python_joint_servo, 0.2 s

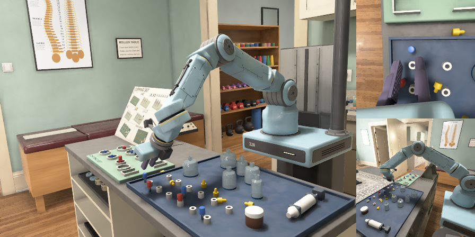R joints -1 59 18 73 -80 77 -79, 706 3 77, 11 -56 -82, -98 -18 0, 21. Torso joints 519. Base. Camera 1108 762 373, -55 -81 -18, -82 57 -6
arm.servo_j([-0.010, 1.031, 0.316, 1.266, -1.390, 1.348, -1.374])
arm.gripper.move(0.021)
torso.move(0.519)
base.move(0.000, 0.000, 0.000)

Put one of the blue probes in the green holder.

arm.servo_j([-0.002, 1.047, 0.312, 1.267, -1.394, 1.327, -1.360])
